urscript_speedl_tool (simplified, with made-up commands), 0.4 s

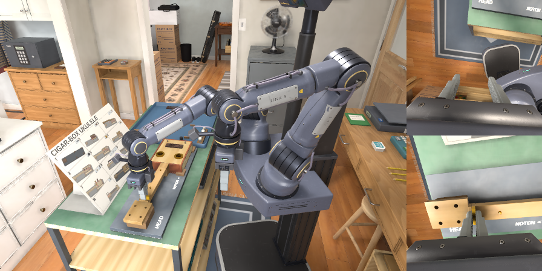R -226 672 716, -1 100 0, 22 0 98, 6. L 55 489 585, 0 100 0, 16 0 99, 58. Base. Camera 1606, -1 51 86, 100 2 0

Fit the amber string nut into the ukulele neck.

right: speedl(in_tool([0.000, -0.001, 0.006, 0.00, 0.00, 0.00]), a=5)
right: rq_move(206)
left: speedl(in_tool([0.000, 0.000, 0.000, 0.00, 0.00, 0.00]), a=5)
left: rq_move(120)
set_base([0.000, 0.000, 0.000])
